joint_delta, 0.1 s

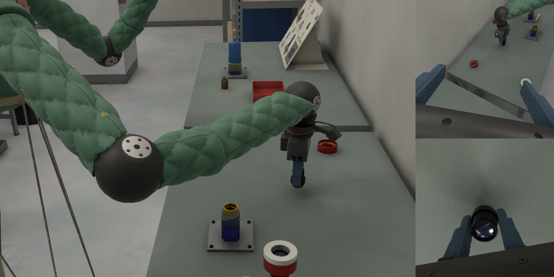R joints 43 51 -53 95 -118 90 64, 776 -389 45, 0 0 -100, -50 -87 0, 36. L joints 36 33 -8 122 -94 86 -43, 700 180 461, 30 -82 -49, -92 -11 -38, 110. Torso joints 825. Camera 300 -1414 672, 21 88 -42, 97 -25 -3

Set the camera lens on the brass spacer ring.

R508536487535525496339464 L500500500501500500500500
